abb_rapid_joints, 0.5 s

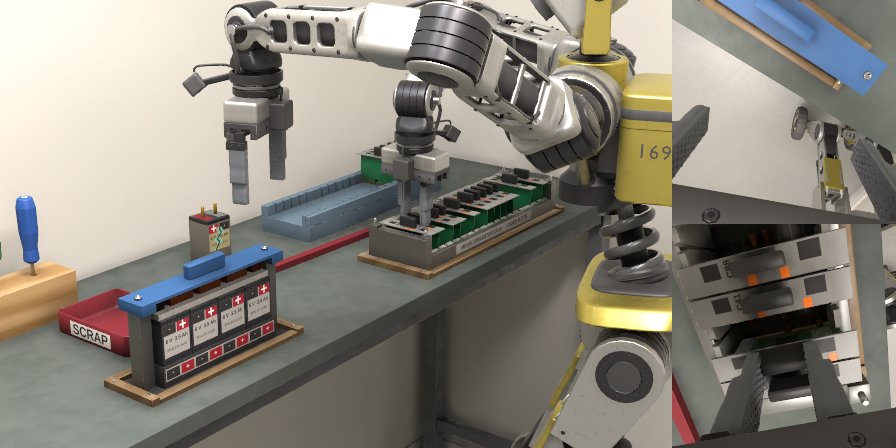R joints 101 30 -109 120 -88 77 17, 339 -88 82, 0 -5 -100, -95 32 -1, 31. L joints -26 124 30 94 120 -88 20, 419 381 265, 0 0 -100, 0 -100 0, 110. Torso joints 422. Base. Camera -183 1695 687, 33 -89 -32, -94 -35 -1
T_ROB_R: MoveAbsJ [100.8,29.9,-108.7,120.5,-88.4,76.6,17.3], vmax, fine, tool0;
T_ROB_R: g_MoveTo 30.8;
T_ROB_L: MoveAbsJ [-25.8,124.1,29.9,94.2,120.2,-87.5,19.9], vmax, fine, tool0;
T_ROB_L: g_MoveTo 110.0;
Set_torso [422.4];
Set_base [0.0,0.0,0.0];

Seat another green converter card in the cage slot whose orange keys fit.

T_ROB_R: MoveAbsJ [101.0,30.0,-108.5,120.5,-88.1,76.8,17.2], vmax, fine, tool0;
T_ROB_R: g_MoveTo 49.8;
T_ROB_L: MoveAbsJ [-25.8,124.0,29.9,94.3,120.1,-87.4,20.0], vmax, fine, tool0;
